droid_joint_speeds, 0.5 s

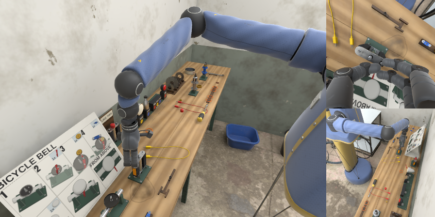R joints 99 3 -110 94 -70 8 60, 699 169 113, 0 0 -100, -50 87 0, 0, tips 0 -11 160, 15 13 163, -15 1 157. Torso joints 781. Base. Camera 333 610 736, 39 -75 -54, -88 -47 2

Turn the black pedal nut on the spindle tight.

[0.12, -0.05, -0.16, 0.04, 0.18, 0.09, -1.12, 0.95, 0.000, -0.009, 0.000, 0.000, 0.003, -0.004, 0.000, 0.023, 0.004, 0.000, 0.000, 0.000, 0.000]
